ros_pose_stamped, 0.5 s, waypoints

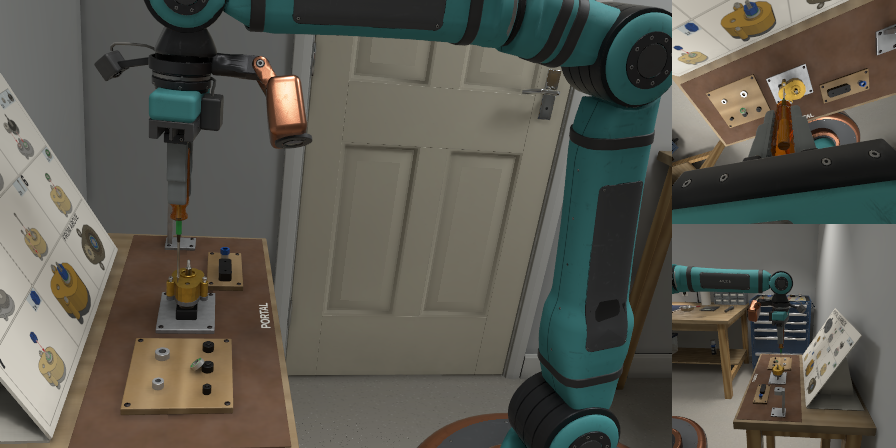R 682 20 172, 0 0 -100, -19 -98 0, 19. Camera 691 760 433, -24 -90 -36, -97 22 11
pose: {position: {x: 0.6817, y: 0.0195, z: 0.1723}, orientation: {x: -0.995, y: 0.095, z: 0.000, w: 0.001}}
gripper: {position: 0.0190}

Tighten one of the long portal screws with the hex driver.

pose: {position: {x: 0.6825, y: 0.0195, z: 0.1777}, orientation: {x: -0.995, y: 0.096, z: 0.002, w: 0.001}}
gripper: {position: 0.0004}
